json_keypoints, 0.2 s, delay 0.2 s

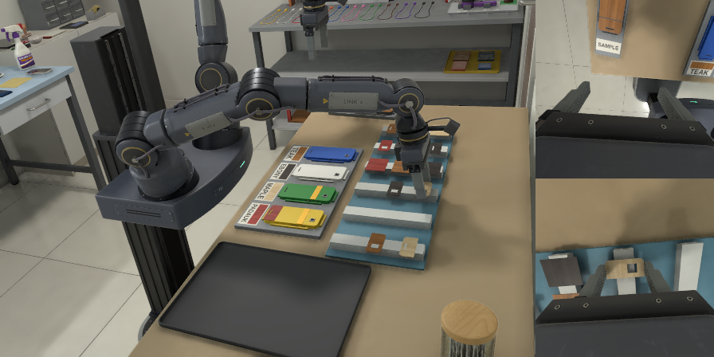R 711 -49 41, 17 1 -99, 1 -100 0, 61. L 332 384 228, 0 0 -100, 1 -100 0, 110. Base. Camera 866 -1118 712, -40 77 -50, 91 38 -14
{"right": {"points": [690.8, -49.9, 159.1, 711.2, -8.7, 41.0, 711.8, -90.0, 40.7]}, "left": {"points": [332.4, 384.6, 348.3, 332.6, 319.5, 228.4, 331.6, 449.5, 228.2]}, "base": [0.0, 0.0, 0.000]}

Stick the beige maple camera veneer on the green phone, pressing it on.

{"right": {"points": [648.8, -57.8, 182.0, 669.3, -18.8, 64.0, 669.9, -95.3, 63.6]}, "left": {"points": [332.1, 384.4, 348.3, 332.4, 319.4, 228.3, 331.4, 449.4, 228.3]}, "base": [-0.1, 0.0, 0.000]}
